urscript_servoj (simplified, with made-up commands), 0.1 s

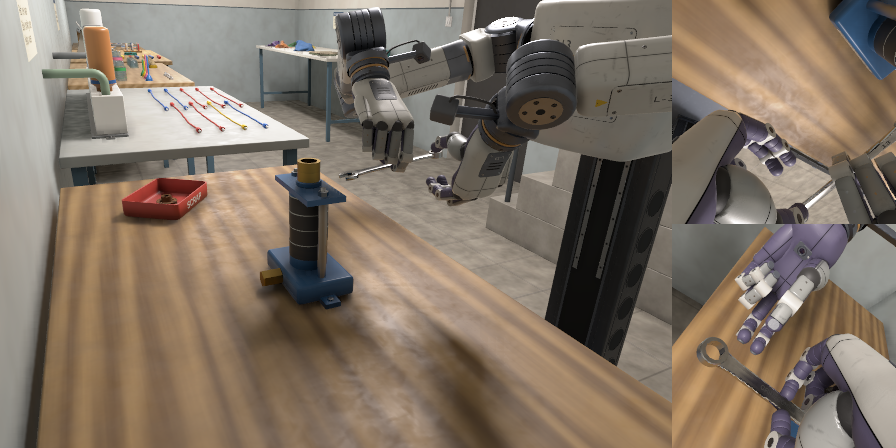R joints 68 28 -56 95 83 -79 -18, 545 -27 923, 0 0 -100, 23 97 0, 3, tips 18 33 107, 19 57 108, 7 45 65, -10 42 57, -22 41 52. L joints 98 43 -104 96 136 -60 113, 504 33 943, -26 -95 -16, 0 -16 99, 34, tips 15 -22 124, 23 -72 126, 6 -71 125, -10 -40 66, -22 -40 59. Torso joints 594. Base. Camera 1021 541 1136, -51 -77 -38, -84 55 3
right: servoj([1.1947, 0.4890, -0.9699, 1.6594, 1.4539, -1.3804, -0.3102])
right: rq_move(248)
right: set_thumb([0.018, 0.033, 0.107])
right: set_index([0.019, 0.057, 0.108])
right: set_middle([0.007, 0.045, 0.065])
right: set_ring([-0.010, 0.042, 0.057])
right: set_little([-0.022, 0.041, 0.052])
left: servoj([1.7124, 0.7476, -1.8159, 1.6770, 2.3805, -1.0447, 1.9761])
left: rq_move(164)
left: set_thumb([0.015, -0.022, 0.124])
left: set_index([0.023, -0.072, 0.126])
left: set_middle([0.006, -0.071, 0.125])
left: set_ring([-0.010, -0.040, 0.066])
left: set_little([-0.022, -0.040, 0.059])
set_torso([0.594])
set_base([0.000, 0.000, 0.0000])

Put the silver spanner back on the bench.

right: servoj([1.1787, 0.5486, -0.9511, 1.7135, 1.4469, -1.3779, -0.2654])
right: rq_move(255)
right: set_thumb([0.018, 0.036, 0.105])
right: set_index([0.020, 0.054, 0.106])
right: set_ring([-0.010, 0.041, 0.058])
right: set_little([-0.021, 0.041, 0.052])
left: servoj([1.7463, 0.7324, -1.8007, 1.5681, 2.3456, -1.2206, 1.8454])
left: set_thumb([0.014, -0.022, 0.124])
left: set_index([0.023, -0.072, 0.125])
left: set_middle([0.005, -0.071, 0.125])
left: set_little([-0.021, -0.039, 0.060])
set_base([0.000, 0.000, 0.0002])
